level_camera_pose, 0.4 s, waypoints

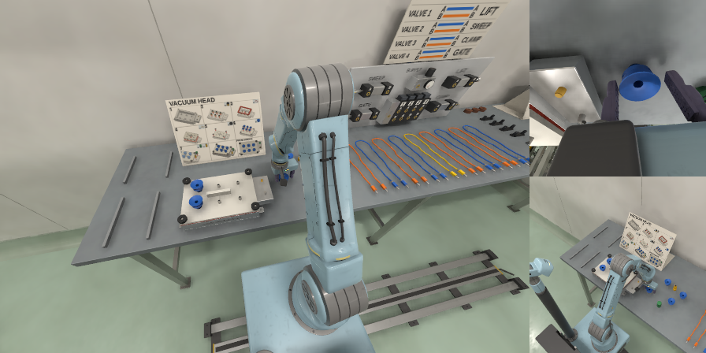R 59 589 507, -1 100 0, 95 1 33, 59. Base. Camera 624, 0 75 66, 100 0 0
R515647377499600500595501533059 B500500500

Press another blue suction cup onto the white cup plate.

R515647377499600500595500533039
